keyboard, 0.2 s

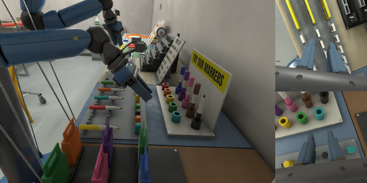R 43 242 443, 69 72 -7, -8 -2 -100, 27. L -105 173 923, 22 90 38, 86 0 -50, 27. Base. Camera 346, 2 47 88, 100 -5 0

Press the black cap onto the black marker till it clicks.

R> a20 f23 w3 i1 q3 j6
